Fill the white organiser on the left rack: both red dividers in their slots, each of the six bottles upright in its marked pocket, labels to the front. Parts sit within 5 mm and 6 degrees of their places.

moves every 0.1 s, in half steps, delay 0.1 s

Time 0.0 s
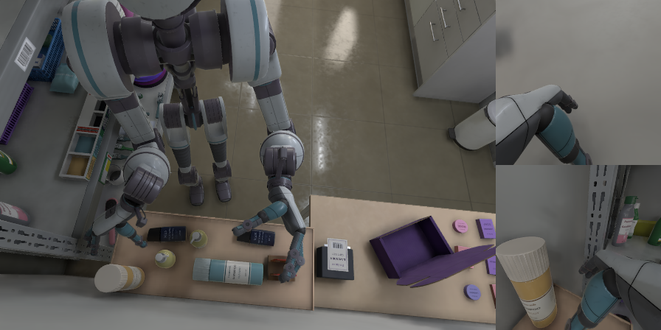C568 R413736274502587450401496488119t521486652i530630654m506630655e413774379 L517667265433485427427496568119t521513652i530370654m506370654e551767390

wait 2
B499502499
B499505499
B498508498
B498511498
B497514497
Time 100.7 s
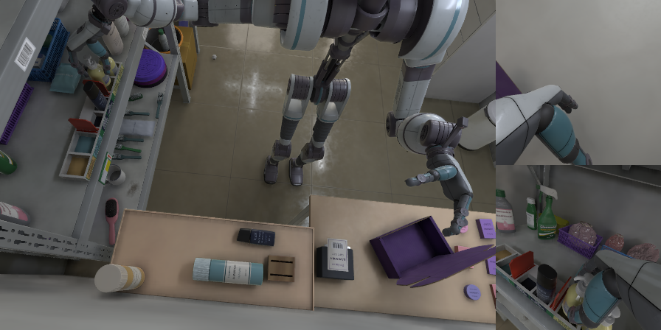C568 R381709418503597475400501491046t522523653i530590654m505590655e469720506 L622666292419485444444496582119t521513652i530370654m506370654e684766406

R500510502
R500510500
R500512500
R500512500
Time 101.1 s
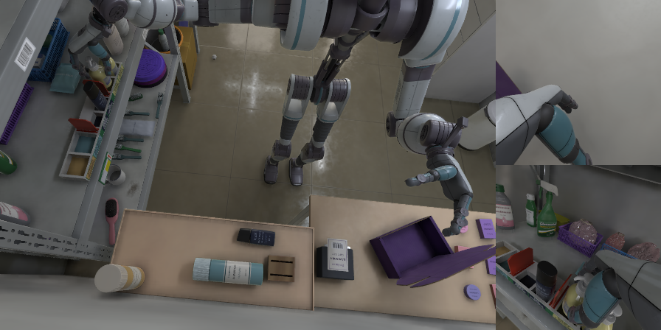C568 R381711418504597477400501491046t522523653i530590654m505590655e469720506 L622666292419485444444496582119t521513652i530370654m506370654e684766406

R502510500
R502510500
R500510500
R500512500
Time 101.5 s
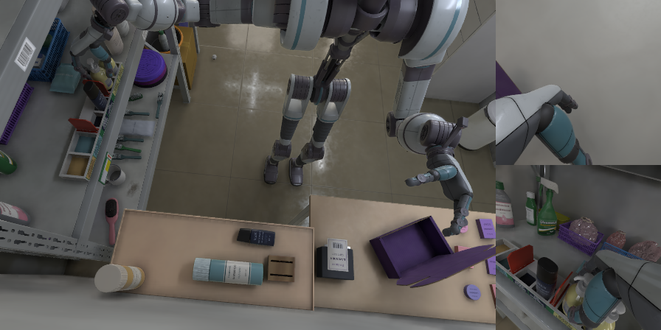C568 R381714418504597477400502491046t522523653i530590654m505590655e471721506 L622666292419485444443496582119t521513652i530370654m506370654e684766406

R500510500
R500510500
R500510500
R500512500
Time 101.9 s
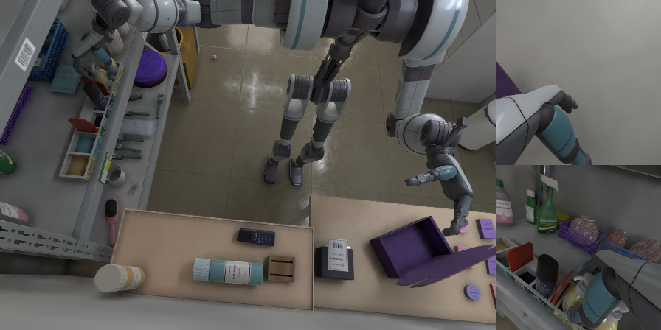C568 R381716418504597477400501491046t522523653i530590654m505590655e472722506 L622666292419485444443496582119t521513652i530370654m506370654e684766406

R500512500
R500512500
R500510500
hold
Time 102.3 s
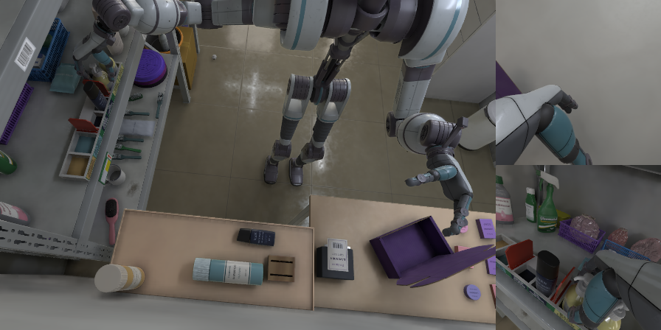C568 R381719418503597477400501491046t522523653i530589654m505590654e473723506 L622666292419485444444496582119t521513652i530370654m506370654e684766406

R500498500
hold
hold
hold
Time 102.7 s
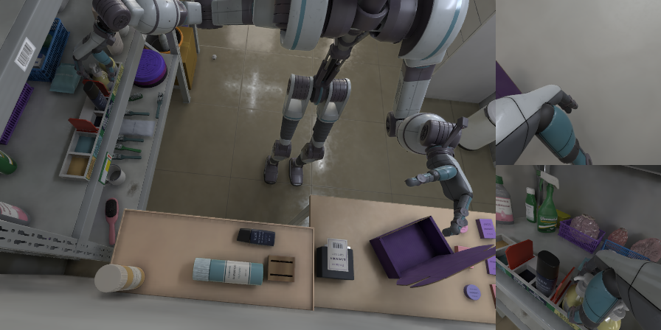C568 R381719418503597477400501491046t522523653i530590654m505590654e473723506 L622666292419485444444496582119t521513652i530370654m506370654e684766406

hold
hold
Rt501511498i500494499m500496499
Rt500501500i500499500m500499500
Rt500499500i500501500m500501500
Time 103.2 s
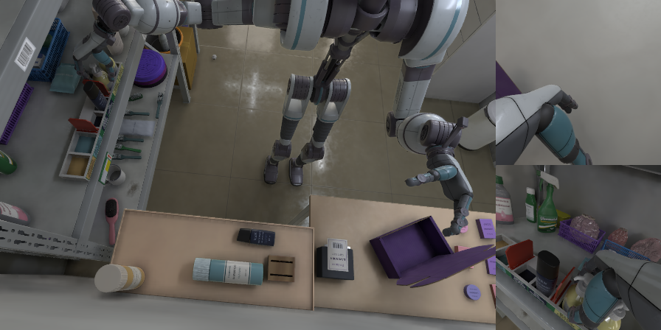C568 R381719418504597477400501491046t522523653i530590654m505590654e473723506 L622666292419485444444496582119t521513652i530370654m506370654e684766406

hold
Rt500500499i500501500m500502500
Rt500499500i500501500
Rt500496500i500505500m500505500
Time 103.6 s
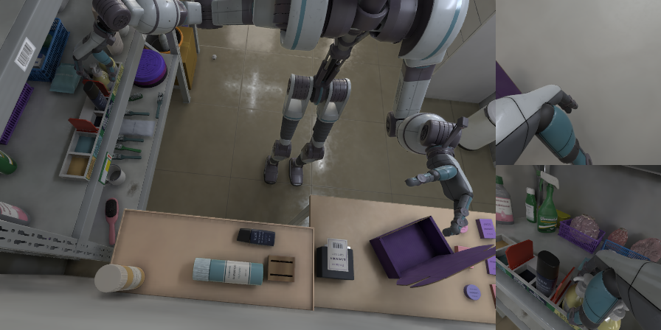C568 R381718418503597477400501491050t522521653i530591655m505592655e473723506 L622666292419485444444496582119t521513652i530370654m506370654e684766406

Rt500493500i500508500m500508500
Ri500509500m500509500
hold
Rt500499500
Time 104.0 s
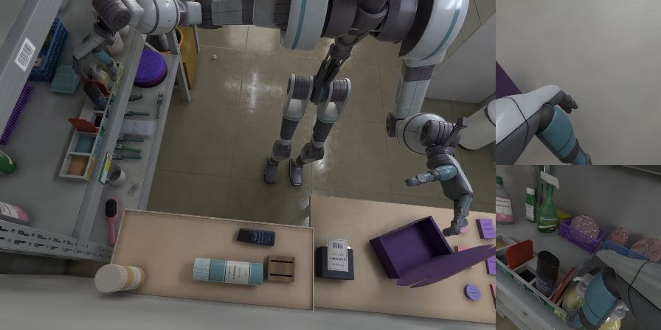C568 R381718418504597477400501491065t521515653i530600655m505600655e473723506 L622666292419485444444496582119t521513652i530370654m506370654e684766406

hold
R499494504i499500500
R501478508
R502462513
R504452513500500502500
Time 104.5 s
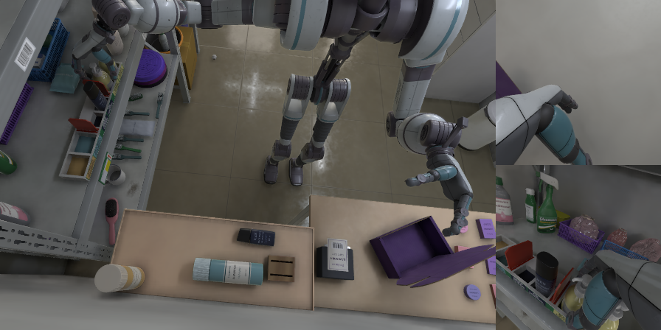C568 R381717419504597477400501491067t521514653i530601655m505602655e472723506 L622666292419485444444496582119t521513652i530370654m506370654e684766406

R504450499497500506500t500497500i500503500m501503500
R504454466492498511500t500494500i500507500m501506500
R503458438487498514500t500491500i500510500m500509500
R503464423485498518500i500507500m500507500
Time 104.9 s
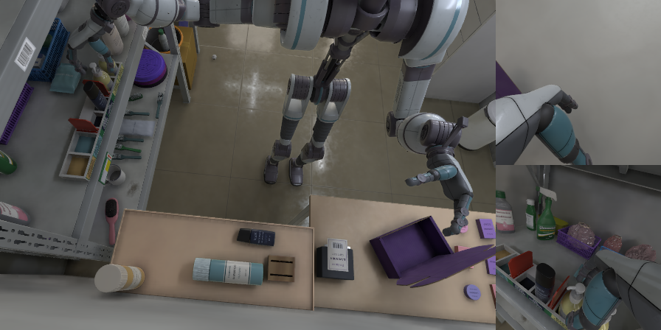C568 R381707418500597474400497490072t521512653i530604655m506604655e470721505 L623666292419485444444496582119t521513652i530370654m506370654e684766406

R504466418482498521500e493522470
R508468410480498523500e494522466
R511468402478498522500e493524460
R512472395478498522500e490528452
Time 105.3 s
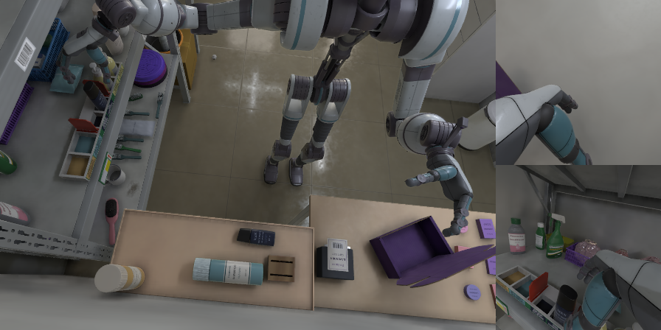C568 R382700400487592463402482490085t521505653i530611655m506611655e467725499 L622666292419485444443497582119t521513652i530370654m506370654e684766406

R515472391478498522500e489526449
R515480389480496519500e486522451
R517482389479496517500e485520445
R519482392480498513500e484520442
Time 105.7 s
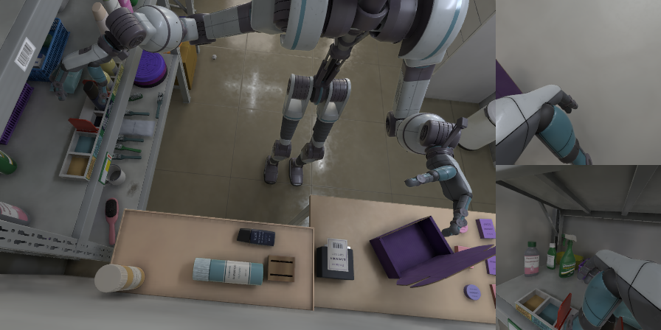C568 R384694378475583450406467492085t521505653i530611655m506611655e464729489 L622667292419485443443496582119t521513652i530370654m506370654e684767407

R521490392482498509500e481516436
R523492390484498507500e479512435
R524494388485498505500e477508433
R528498389486500502500e476504431
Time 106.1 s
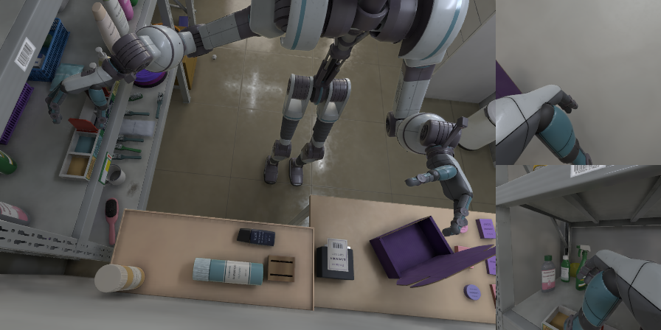C568 R388691355470574440409459496085t521505653i530611655m506611655e460732476 L622666292419485444443496582119t521513652i530370654m506370654e684766406

R530502389486500498500e474500426
R531502392489500494500e475498423
R531506392489502492500e474494418
R533510392492502488500e476492415
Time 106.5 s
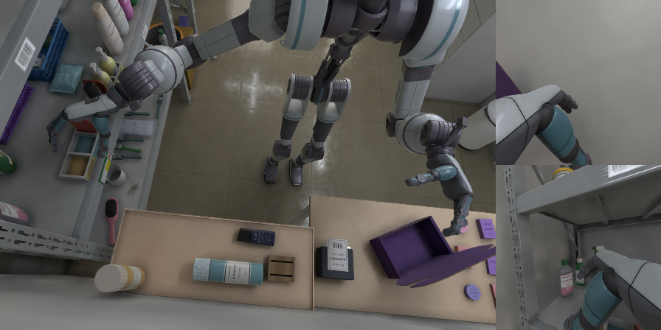C568 R394691332471569433408460499085t521505653i530611655m506611655e455732461 L622666292419485444443496582119t521513652i530370654m506370654e684766406

R535516392492504486500e479490411
R537512393493504483500e484490408
R539524395495506481500e488492405
R540524397496506479500e497496400
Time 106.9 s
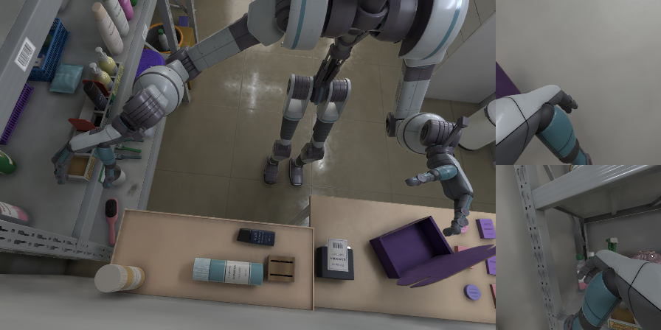C568 R401693310475567430405469504085t521505653i530611655m506611655e451730442 L622666292419485444443496582119t521513652i530370654m506370654e684766406

R542528398496506477500e506500395
R542528398496508475500e517502391
R544538400498508475500e527508391
R544540402498508477500e537510395
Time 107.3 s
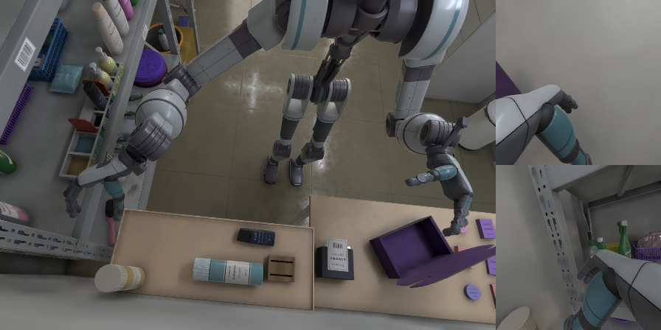C568 R410699289482569430402485510085t521505653i530611655m506611655e452730421 L622666292419485443443496582119t521513652i530370654m506370654e684767406

R543546406499506482500e541512406
R537542415498506486500e540510420
R531542430e535510439
R519536449499502496500e525508460
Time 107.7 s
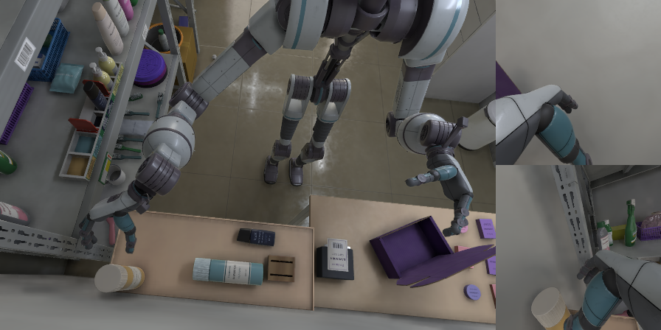C568 R419707270488570430401498515085t521505653i530611655m506611655e460732401 L622666292419485444443496582119t521513652i530370654m506370654e684766406

R508522469
R502510488
R498502500
hold
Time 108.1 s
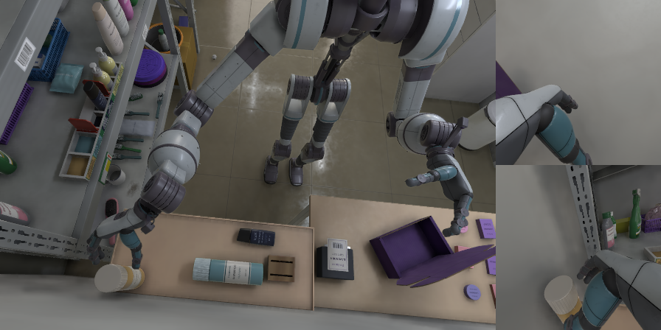C568 R422713262489570430401500516085t521505653i530611655m506611655e463733396 L622666292419485444443496582119t521513652i530370654m506370654e684766406

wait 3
R500500500
hold
R500502500
hold
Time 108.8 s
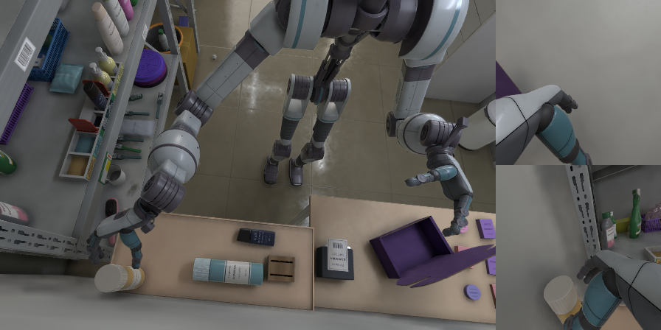C568 R422713262489570430401500516085t521505653i530611655m506611655e463733396 L622666292419485444444496582119t521513652i530370654m506370654e684766406

hold
hold
R497510491502500500500
R497520481
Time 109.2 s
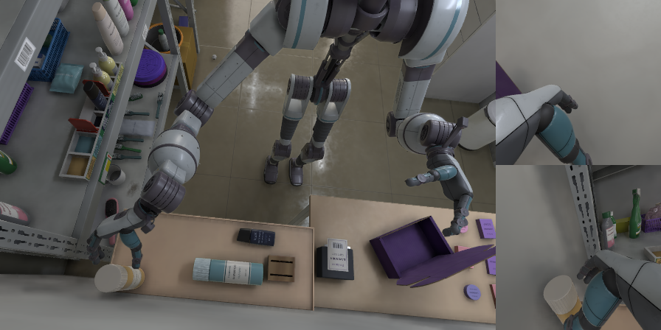C568 R422713262489570430401500516085t521505653i530611655m506611655e463733396 L622666292419485444444496582119t521513652i530370654m506370654e684766406

R497528469502500500500
R496532465502502500500
R496534465
R495532469
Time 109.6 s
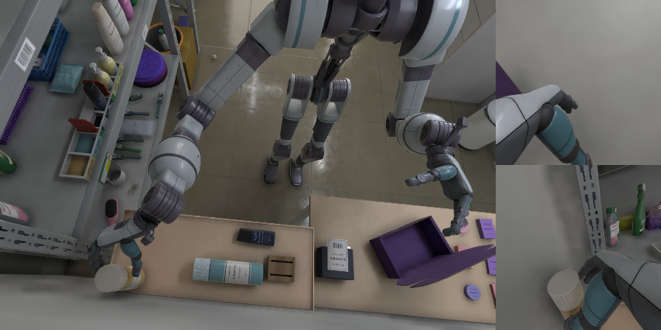C568 R421719256488572431401500517085t521505653i530611655m506611655e465733392 L622666292419485444443496582119t521513652i530370654m506370654e684766406

R496524477
R497518485
R499508492
hold
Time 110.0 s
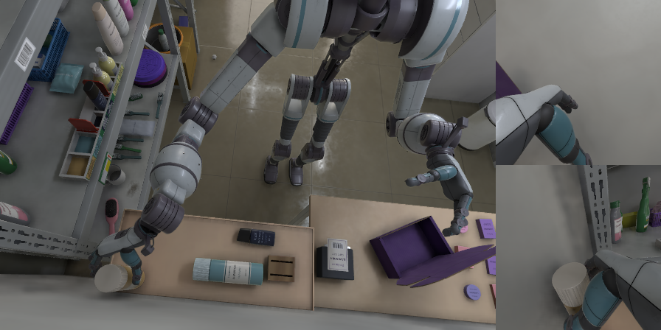C568 R420724252488572431401500517085t521505653i530611655m506611655e468733389 L622666292419485444443496582119t521513652i530370654m506370654e684766406

hold
Rt500503500i500499500m500498500
Rt500506500i500495500m500495500
Rt500506500
Rt500505500i500495500m500495500
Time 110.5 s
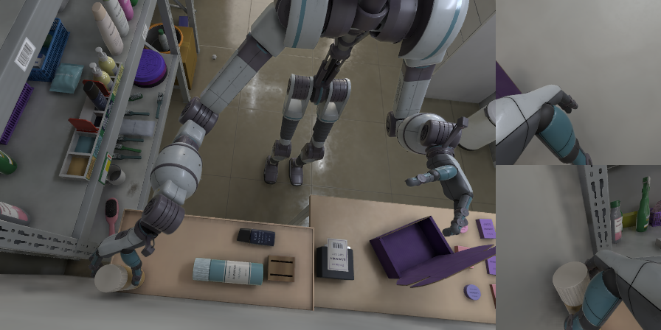C568 R420724252488572431401500517079t521509653i530608655m506608655e468733389 L622666292419485444444496582119t521513652i530370654m506370654e684766406

Rt500504500i500495500m500495500
Rt500504500i500495500m500495500
Rt500504500i500495500m500495500
Rt500504500i500495500m500495500
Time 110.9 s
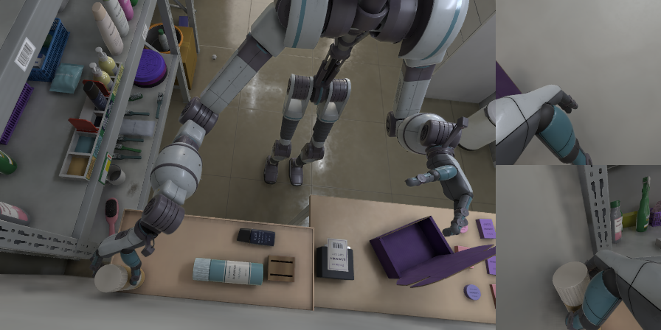C568 R420724252488572431401500517068t521514653i530602655m506602655e468733389 L622666292419485444443496582119t521513652i530370654m506370654e684766406

Rt500504500i500495500m500495500
Rt500504500i500495500m500495500
Rt500499500i500495500m500500499
Rt500505500i500497500m500498500
Rt501517498i500491499m500494499
Rt502529495i500484497m500490498
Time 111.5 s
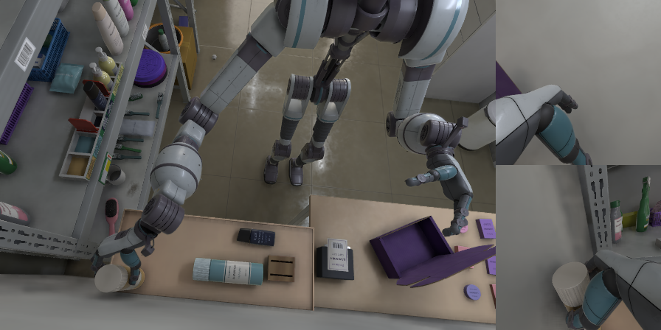C568 R420724252488572431401500517062t521515653i529596655m506598654e468733389 L622666292419485444444496582119t521513652i530370654m506370654e684766406

Rt502530495i500482497
R500494500t502531494i500480496m500488497
R498486500e492490499
R498474502m500488497
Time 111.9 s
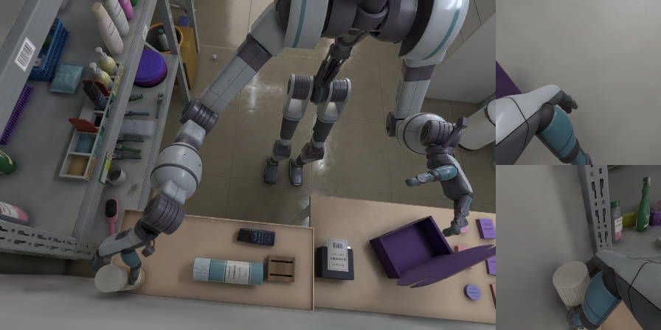C568 R420724251488572431401500517057t521519653i530595655m506597654e468733389 L623666292419485444443496582119t521513652i530370654m506370654e684766406

R500464502
R504462503
R504466503
R502476502
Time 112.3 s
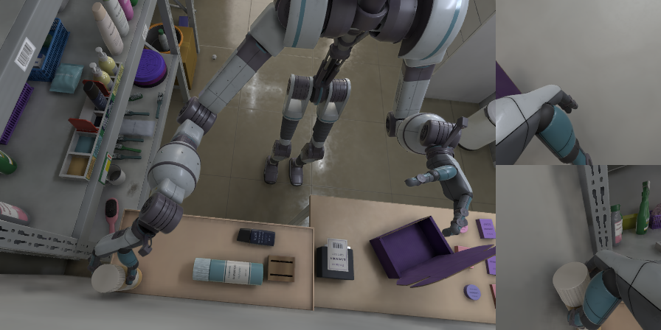C568 R420719251488572431401500517056t520519653i530595654m505597654e467731387 L622666292419485444443496582119t521513652i530370654m506370654e684766406

R500490502
hold
hold
hold
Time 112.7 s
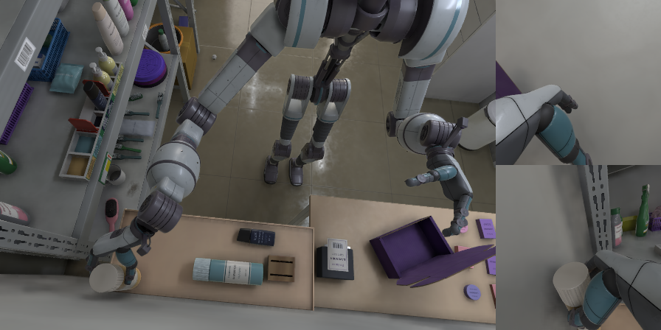C568 R420716252488572431401500517056t520519653i530595654m505597654e466730387 L622666292419485444444496582119t521513652i530370654m506370654e684766406

Rt505530494
hold
hold
R495484515
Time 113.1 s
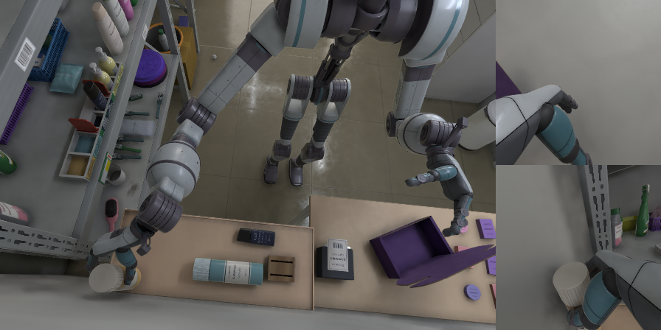C568 R420716252488572431401500517056t521519653i530595654m505596654e466730387 L622666292419485444443496582119t521513652i530370654m506370654e684766406

R489470530
R479454551498502502500
R472452568498506502500e468494543
R465450585497508504500e464494555
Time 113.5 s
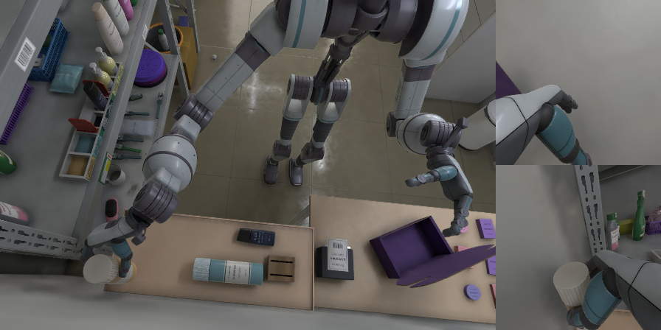C568 R417710258487571431402499518056t521519653i530595654m505596654e464730390 L622666292419485444444496582119t521513652i530370654m506370654e684766406

R461446593497510504500e463492559
R458444598497510504500e467494559
R458448600499512504500e469492560
R458452600500510502500e471492560
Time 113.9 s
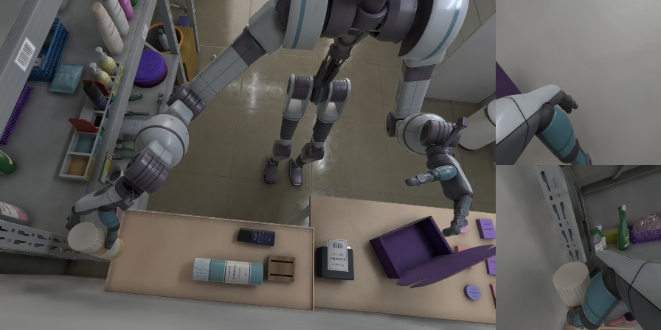C568 R408700277481569430403497524056t521519653i530595654m505596654e457729401 L622666292419485444444496583119t521513652i530370654m506370654e684766406

R456450598498510502500e474492556
R452454599500510500500e478492555
R450458599500510498500e481492551
R448458600500510498500e481490549
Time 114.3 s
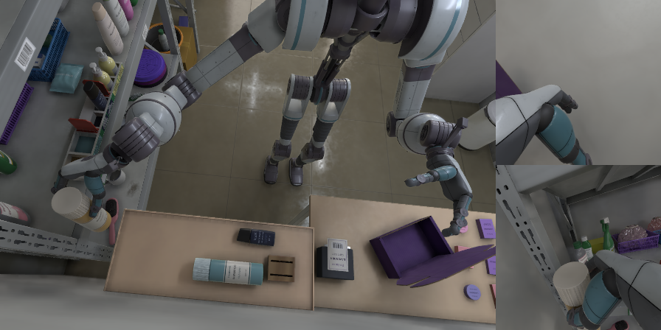C568 R399691297475568431405497531056t521519653i530595654m505596654e452728413 L622667292419485444444496583119t521513652i530370654m506370654e684766406

R446468598503512496500e484492546
R442472597503510496500e486494542
R436472596503510496500e489492539
R437486591505510495500e491496537
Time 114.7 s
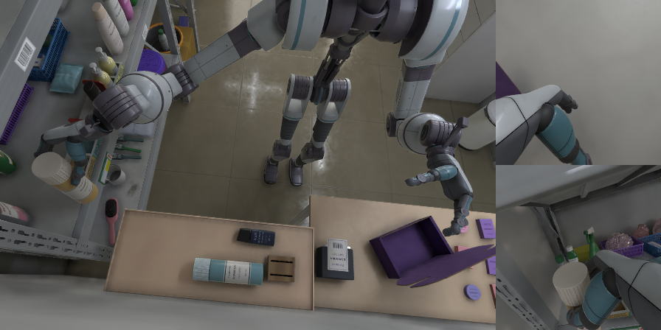C568 R387684317472569433407499537056t521519653i530595654m505596654e449726423 L622666292419485444444497583119t521513652i530370654m506370654e684766406

R440492585503510494500e496498534
R451500571503506496500
R461506558502504498500
R474510542
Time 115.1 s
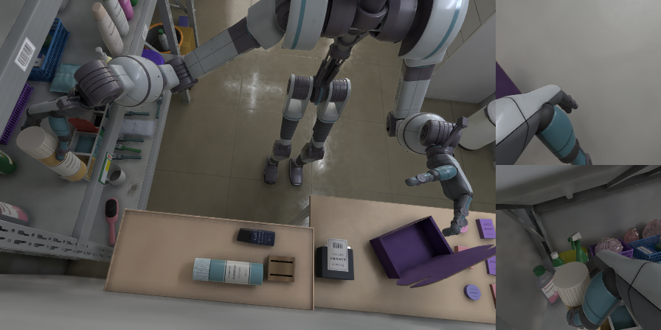C568 R375684333472571436409502542056t521519653i530595654m505596654e448727430 L622666292419485444444497583119t521513652i530370654m506370654e684766406

R485508530
R493504517
hold
hold
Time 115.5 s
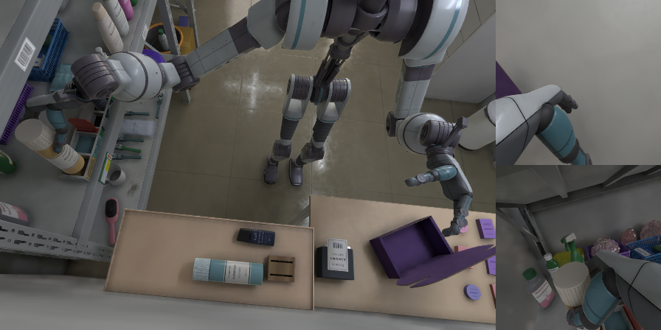C568 R372686338471572437409501542056t521519653i530595654m505596654e450729433 L622666292419485444444496582119t521513652i530370654m506370654e684766406

hold
hold
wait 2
R504494501
hold
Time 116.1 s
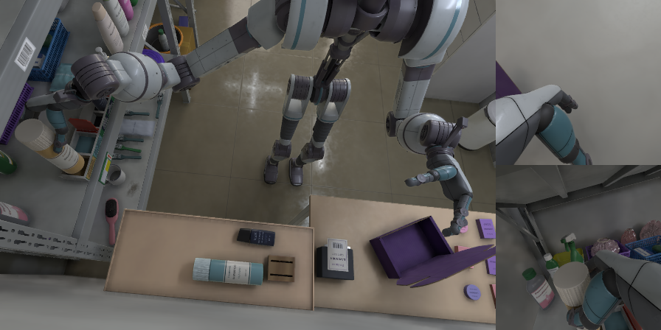C568 R372686338471572437410501543056t521519653i530595654m505596654e450729433 L622666292419485444444496582119t521513652i530370654m506370654e684766406

hold
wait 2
R502500502
R502504500502498500500
R502508500504498501500
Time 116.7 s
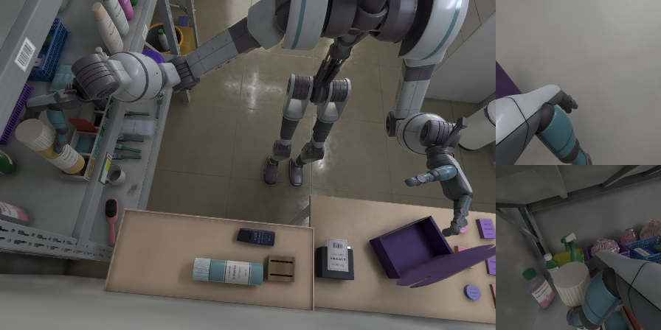C568 R372686338471572437410501543056t521519653i530595654m505596654e450729433 L622666292419485444444496582119t521513652i530370654m506370654e684766406

R500508500
R500508502502500500500e499500508
R502508502e501502508
R502508502e503504507
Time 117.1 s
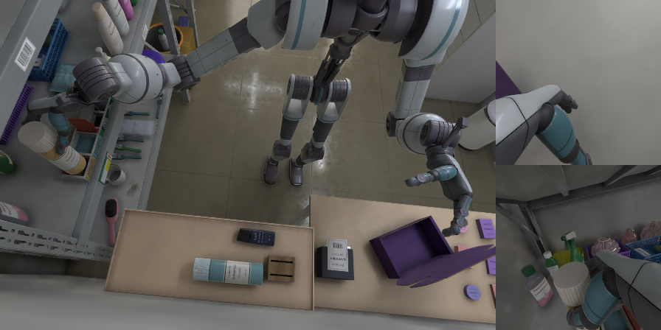C568 R372689338472573438409500542056t521519653i530595654m505596654e450729434 L622667292419485444444496582119t521513652i530370654m506370654e684766406

R502508500
R502508500
R502510500
R502508502
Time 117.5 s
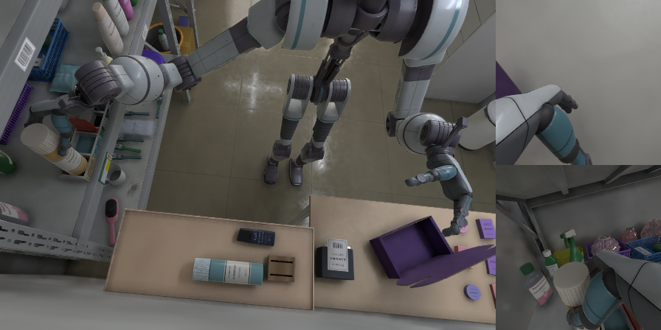C568 R372691338472573438409500542056t521519653i530595654m505596654e451731435 L622667292419485444443496582119t521513652i530370654m506370654e684766406

R502508502
R502508502
R502510500
R502510500
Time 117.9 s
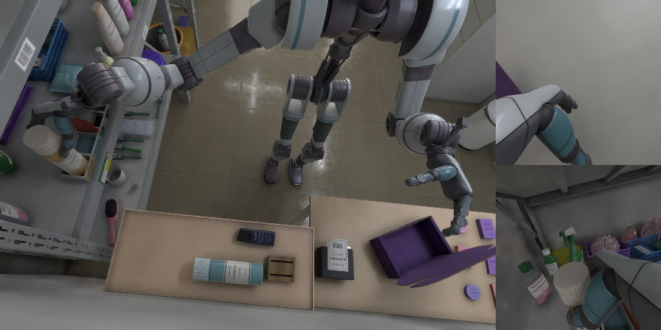C568 R372694338472573438409500542056t521519653i530595654m505596654e452732436 L622666292419485444444496582119t521513652i530370654m506370654e684766406

R502508500
R502506502
hold
R502496502
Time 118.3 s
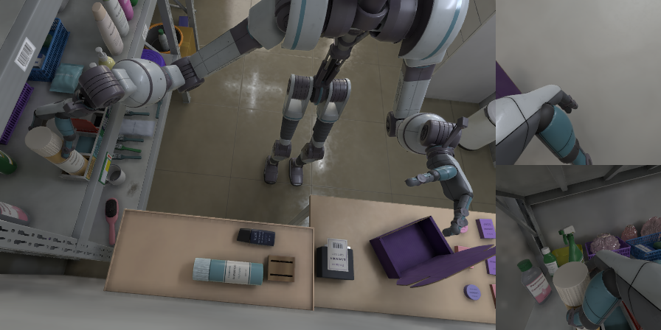C568 R372695338471573438409500542056t522519653i530595654m505596654e453733436 L622666292419485444443496582119t521513652i530370654m506370654e684766406

R500494500t501530494i499481497m501489498
hold
hold
hold
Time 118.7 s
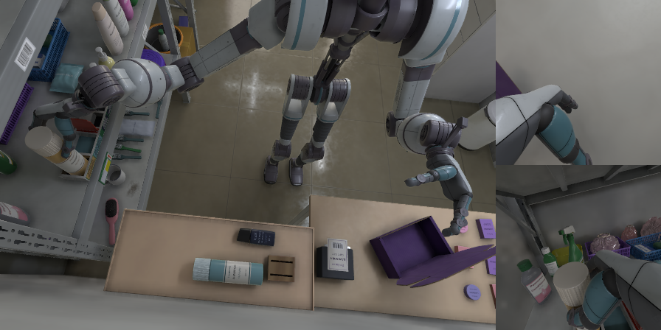C568 R372695338472573438409500542056t521519653i530595655m506596654e453733436 L622666292419485444444496582119t521513652i530370654m506370654e684766406

hold
R500498500t503527495i499482497m501490498
R500496500t501512499i500492499m501495499
Rt500499500i501500500m499500500
Ri500501500m500501500
hold
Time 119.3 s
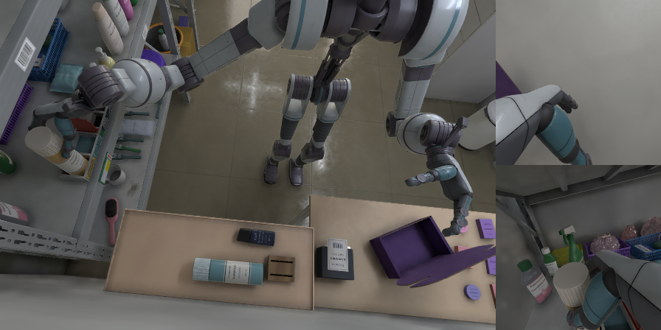C568 R372695338472573438409500542058t520518653i530595655m506596655e453733436 L622666292419485444444496582119t521513652i530370654m506370654e684766406

Rt501501500i500501500m501501500
Rt501499500i500501500m500502500
Rt501495500i500505500m500505500
Rt501492500i500509500m500509500
Ri500510500
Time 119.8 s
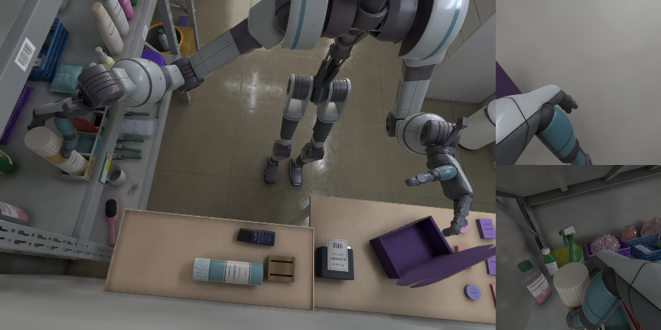C568 R372694338471573438409500542064t521515653i530599655m506600655e453733436 L622666292419485444444496582119t521513652i530370654m506370654e684766406

Rt500496500i500505500m500504500
Rt500499500
hold
R503492509
R507480517
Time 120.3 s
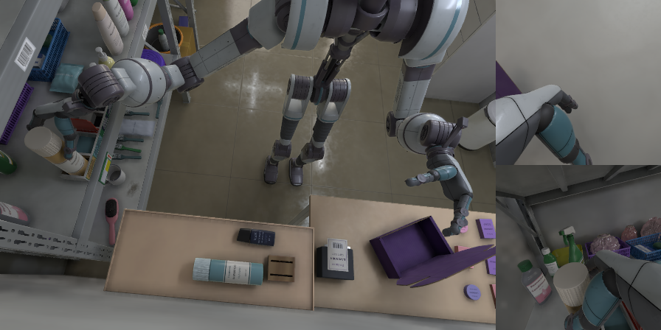C568 R372694338472573438409500542078t521509653i530607655m506607655e453733436 L622667292419485444443496582119t521513652i530370654m506370654e684766406

R515466529
R520456538
R531456544
R545460544500498500500t500499500i500501500m500501500e501500516
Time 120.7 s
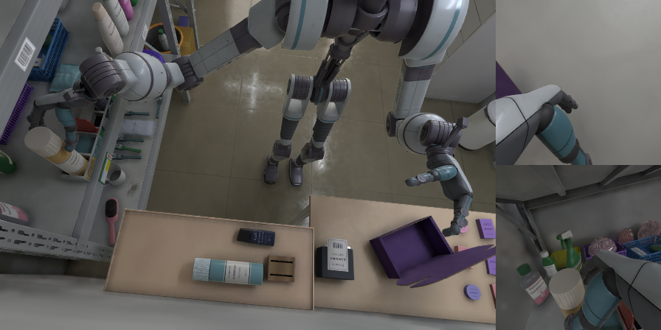C568 R375689343471573438409500542078t521509653i530607655m506607655e452732437 L622666292419485444444496582119t521513652i530370654m506370654e684766406

R565478536498490500500t500496500i500504500m500504500e512514522
R585496525498478498500e526530523
R596520509500470498500e539542521
R599528491498464498500e546546518
